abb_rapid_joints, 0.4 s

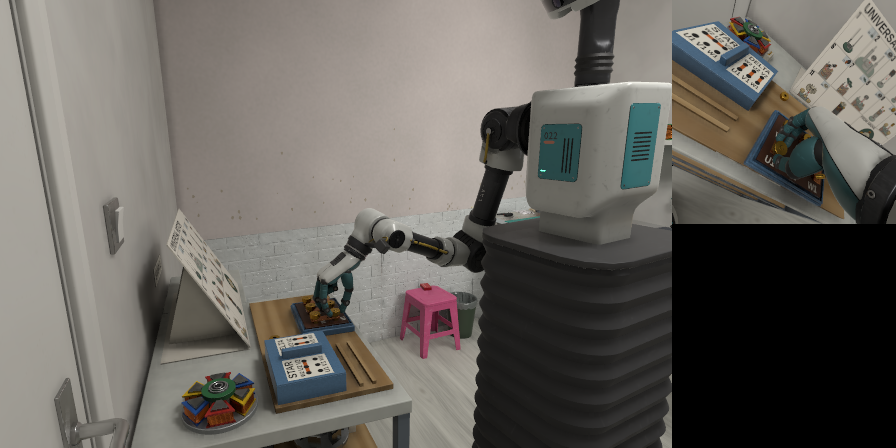R joints -3 15 117 7 -77 16, 421 -302 61, 1 1 -100, 99 -15 1, 18, tips 14 31 124, 23 64 125, 6 64 125, -9 41 57, -21 41 52. Torso joints 442. Base. Camera 832 555 493, -43 -88 -23, -90 44 -3
MoveAbsJ [-3.3,15.5,117.4,7.2,-76.7,16.0], vmax, fine, tool0;
g_MoveTo 18.1;
Set_thumb [14.1,31.1,124.1];
Set_index [23.4,64.3,125.4];
Set_middle [6.2,63.9,124.7];
Set_ring [-9.4,40.7,57.2];
Set_little [-21.4,40.5,51.8];
Set_torso [441.8];
Set_base [0.0,0.0,0.0];

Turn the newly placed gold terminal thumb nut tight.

MoveAbsJ [6.3,-3.5,104.1,-35.2,-89.7,55.2], vmax, fine, tool0;
g_MoveTo 3.2;
Set_thumb [17.1,41.3,121.0];
Set_index [22.5,59.0,124.2];
Set_middle [5.6,59.6,123.5];
Set_ring [-10.3,42.4,55.9];
Set_little [-21.3,41.0,51.2];
Set_base [-0.1,0.2,0.0];
